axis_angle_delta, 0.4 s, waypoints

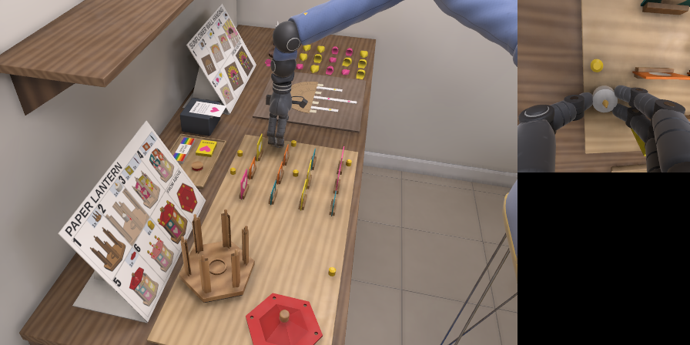R 788 -484 837, -1 8 -100, 2 100 8, 28, tips 0 -26 176, 15 24 178, -15 24 178. Base. Camera 550 764 1742, 18 -75 -64, -97 -25 1

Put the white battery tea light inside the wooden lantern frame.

position: 0.2 2.7 4.6; rotation: 0.10 -0.17 0.98 1.3; gripper: 1.3; thumb: 0.0 1.1 -0.3; index: 0.0 -0.8 -0.3; middle: 0.0 -0.8 -0.3
